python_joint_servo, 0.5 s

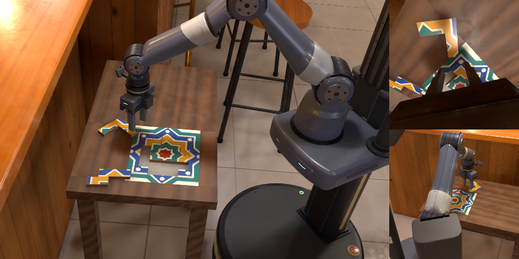R joints 29 55 68 0 57 30, 538 -267 825, 0 1 -100, -86 -51 0, 47. Torso joints 468. Camera 975 733 1762, -41 -63 -66, -87 48 8
arm.servo_j([0.513, 0.959, 1.185, 0.007, 0.998, 0.522])
arm.gripper.move(0.047)
torso.move(0.468)

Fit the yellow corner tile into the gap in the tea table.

arm.servo_j([0.575, 1.105, 0.977, 0.002, 1.055, 0.661])
